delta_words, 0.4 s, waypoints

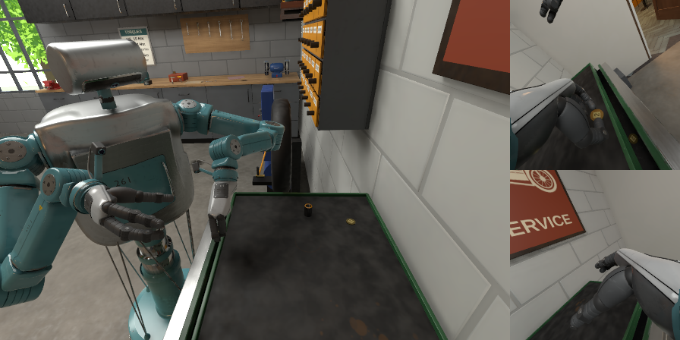R -176 263 340, 95 28 13, 19 -21 -96, 96, tips 15 -12 123, 21 106 124, 4 106 125. L -112 444 463, -4 99 -12, -1 12 99, 11, tips 18 -28 106, 18 -64 108, 6 -44 68. Camera 1460, -3 49 87, 100 5 0

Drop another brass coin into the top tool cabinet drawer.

R right 0 L left 15 near 20 tipaway 1 cw 2 tipright 17 close 3t500499499i500503499m500500501
